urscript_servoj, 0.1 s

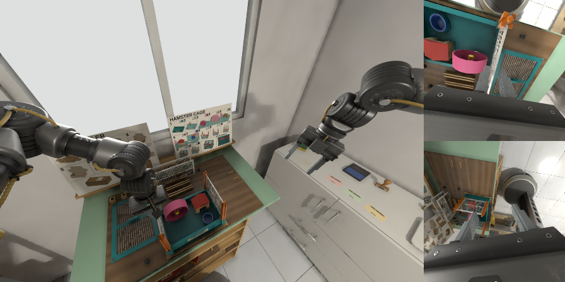R joints 123 57 -113 115 -72 28 16, 461 -324 1247, 0 31 -95, -71 -68 -22, 70. L joints 100 27 -120 125 -65 -7 30, 411 199 1052, 0 1 -100, -43 90 1, 20. Torso joints 913. Base. Camera 136 -5 1620, 78 -4 -63, -5 -100 0
servoj([2.1547, 0.9964, -1.9720, 2.0028, -1.2495, 0.4900, 0.2735]) # right
rq_move(93) # right
servoj([1.7380, 0.4649, -2.0892, 2.1863, -1.1288, -0.1259, 0.5235]) # left
rq_move(208) # left
set_torso([0.913])
set_base([0.000, 0.000, 0.0000])

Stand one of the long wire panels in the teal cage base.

servoj([2.1544, 0.9948, -1.9719, 2.0016, -1.2494, 0.4903, 0.2740]) # right
servoj([1.7872, 0.4868, -2.0569, 2.1593, -1.1416, -0.0568, 0.5815]) # left
set_base([0.000, 0.000, 0.0001])
